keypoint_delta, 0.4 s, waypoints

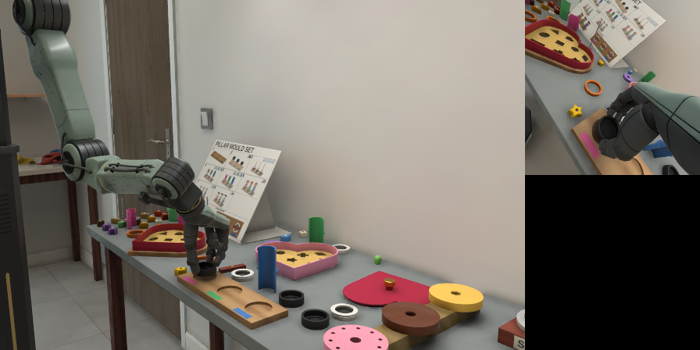R -142 412 1118, 0 100 0, 51 0 86, 49, tips 20 22 148, 31 90 150, 8 89 150, -13 51 68. Base. Camera 1262, 0 17 98, 100 1 0

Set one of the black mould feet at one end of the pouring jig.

R499506502508500511493500486t501511498i499495500m500495499r500499500
